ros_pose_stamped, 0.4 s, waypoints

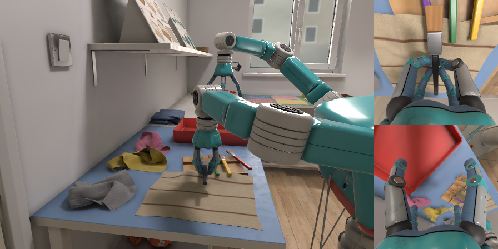R 505 -284 229, 0 0 -100, 0 100 0, 126, tips 0 -73 123, 72 0 123, 0 72 123, -72 0 123. L 531 115 56, 0 0 -100, -66 -75 0, 15, tips 0 13 123, 15 0 123, 0 -15 123, -14 0 122. Base. Camera 464 825 371, 17 -95 -24, -98 -18 0
right_pose: {position: {x: 0.5052, y: -0.2841, z: 0.2286}, orientation: {x: 0.000, y: -1.000, z: 0.000, w: 0.001}}
right_gripper: {position: 0.1261}
right_thumb: {thumb_x: 0.0000, thumb_y: -0.0725, thumb_z: 0.1232}
right_index: {index_x: 0.0724, index_y: 0.0000, index_z: 0.1233}
right_middle: {middle_x: 0.0000, middle_y: 0.0724, middle_z: 0.1233}
right_ring: {ring_x: -0.0724, ring_y: 0.0000, ring_z: 0.1233}
left_pose: {position: {x: 0.5313, y: 0.1153, z: 0.0561}, orientation: {x: -0.936, y: 0.352, z: 0.000, w: 0.000}}
left_gripper: {position: 0.0148}
left_thumb: {thumb_x: 0.0000, thumb_y: 0.0131, thumb_z: 0.1234}
left_index: {index_x: 0.0155, index_y: 0.0000, index_z: 0.1229}
left_middle: {middle_x: 0.0000, middle_y: -0.0151, middle_z: 0.1231}
left_ring: {ring_x: -0.0139, ring_y: 0.0000, ring_z: 0.1225}
base: {forward: 0.0000, left: 0.0000, turn_left: 0.000}

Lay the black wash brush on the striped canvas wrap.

right_pose: {position: {x: 0.5052, y: -0.2844, z: 0.2286}, orientation: {x: 0.000, y: -1.000, z: 0.000, w: 0.001}}
left_pose: {position: {x: 0.5072, y: 0.1560, z: 0.0352}, orientation: {x: -0.922, y: 0.386, z: 0.003, w: 0.002}}
left_gripper: {position: 0.0002}
left_thumb: {thumb_x: 0.0000, thumb_y: 0.0036, thumb_z: 0.1185}
left_index: {index_x: 0.0025, index_y: 0.0000, index_z: 0.1164}
left_middle: {middle_x: 0.0000, middle_y: -0.0020, middle_z: 0.1167}
left_ring: {ring_x: -0.0031, ring_y: 0.0000, ring_z: 0.1170}
